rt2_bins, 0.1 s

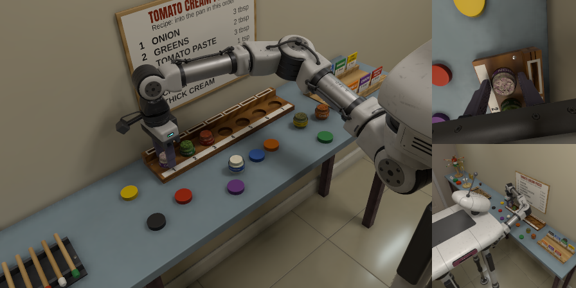R 697 327 757, 0 0 -100, 100 1 0, 48. Base. Camera 16 618 1379, 65 -43 -63, -61 -79 -8

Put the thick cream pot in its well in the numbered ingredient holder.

0 128 128 135 128 128 128 144 128 128 128
